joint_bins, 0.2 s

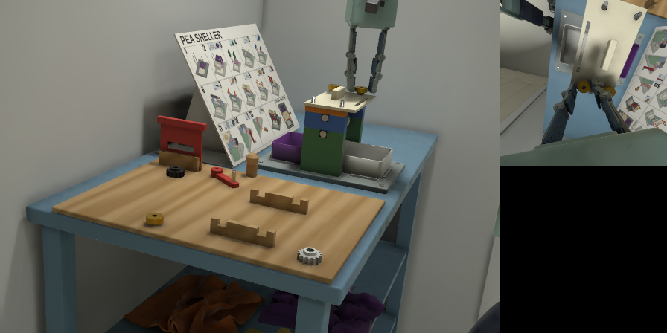R joints 55 26 19 97 -10 59 -151, 410 -321 1044, 0 0 -100, 88 48 0, 36. Torso joints 390. Base. Camera 116 995 1262, 36 -88 -31, -91 -40 6

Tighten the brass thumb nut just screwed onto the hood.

127 128 127 128 128 128 127 0 128 128 128 128
